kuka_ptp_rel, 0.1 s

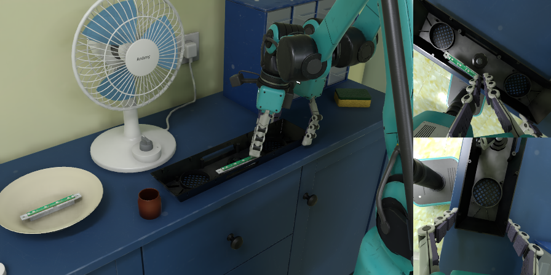R joints 26 28 157 14 92 -97, 406 -290 23, 8 23 -97, 95 -32 0, 100. L joints -44 33 141 -10 89 70, 425 -140 51, 13 12 -98, 45 -89 -5, 8. Torso joints 114. Camera 37 644 599, 48 -71 -52, -83 -56 0

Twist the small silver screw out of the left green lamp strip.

R: GRIP(95.6)
L: PTP_REL {A1 0.23, A2 -0.76, A3 0.81, A4 0.73, A5 -1.98, A6 -11.23}
L: GRIP(20.1)
